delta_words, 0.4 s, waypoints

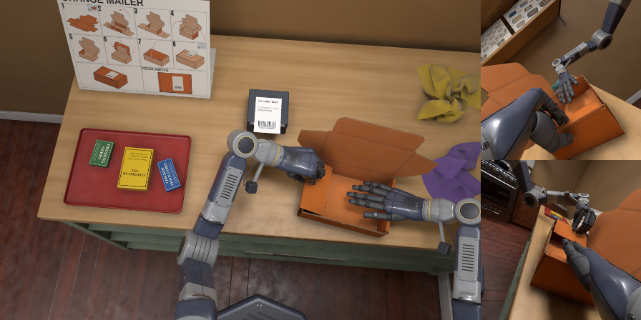R 384 1066 226, -36 93 -2, -86 -32 40, 27, tips 53 105 74, 27 143 97, 5 150 106, -18 144 97, -40 122 86. L 203 994 310, 49 87 -10, -85 50 18, 19, tips 15 -13 125, 21 -46 124, 5 -49 125, -13 -50 122, -27 -49 110. Base. Camera 1941, 0 94 35, 100 -1 0

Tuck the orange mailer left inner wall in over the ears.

R down 10 near 1 tipaway 0 open 1t499500500i500500500m500503495r500500500l500499501 L right 18 up 3 near 3 tipleft 3 close 10t500495500i500500500m500499500r501501499l500499500 B500500500
